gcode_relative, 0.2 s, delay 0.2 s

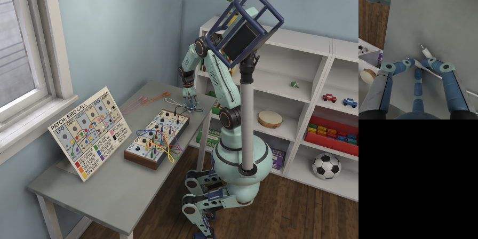R 193 -344 761, -24 11 -96, 88 -39 -27, 17, tips 0 -17 147, 14 8 146, -15 9 147. Base. Camera 155 1247 1787, 6 -81 -58, -99 -12 7

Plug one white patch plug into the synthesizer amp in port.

G91 G1 X0.5 Y-0.2 Z-0.9 A0.0 B0.0 C0.0 S17.7
